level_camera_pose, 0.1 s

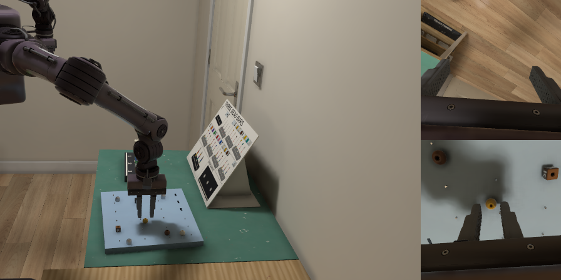R -136 711 1192, 0 100 0, -98 0 -21, 25. L -643 444 1841, 0 100 0, -61 0 79, 110. Base. Camera 764, 3 36 93, 100 -8 0
R466678548500600500402500479025 L339611710500600500439500579110 B500500500

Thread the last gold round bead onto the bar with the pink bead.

R466679548
